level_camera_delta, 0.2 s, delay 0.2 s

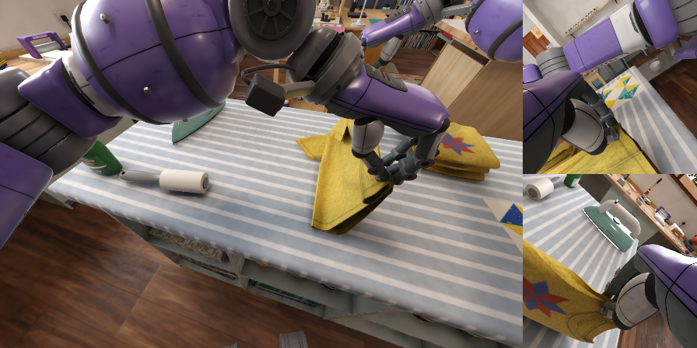R 250 173 473, -5 99 11, -96 -8 26, 1, tips 16 43 122, 21 59 126, 4 59 125, -13 53 122. L 164 173 151, 33 94 -9, -91 34 25, 0, tips 16 -44 122, 20 -59 125, 4 -56 124, -12 -52 122. Base. Head -9 49. Camera 359, 0 75 66, 100 0 0

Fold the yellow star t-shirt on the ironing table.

R526522493496500496499t504534480i498474488m500488495r500499500 L526523493500500500500t505467480i500524489m500510495r500500500 B500500500 E501499
